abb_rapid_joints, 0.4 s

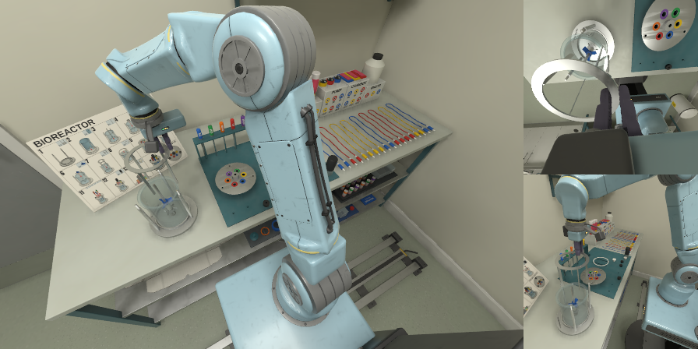R joints -4 22 29 95 -34 78 7, 498 208 318, 1 0 -100, 13 -99 0, 11. Torso joints 529. Base. Camera 8 151 711, 56 -28 -78, -45 -90 0
MoveAbsJ [-4.1,21.6,29.1,94.8,-33.9,78.0,6.8], vmax, fine, tool0;
g_MoveTo 10.9;
Set_torso [528.6];
Set_base [0.0,0.0,0.0];

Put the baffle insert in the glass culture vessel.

MoveAbsJ [-7.2,24.4,29.2,95.0,-34.4,74.7,10.4], vmax, fine, tool0;
g_MoveTo 0.0;
Set_base [0.0,0.1,0.0];
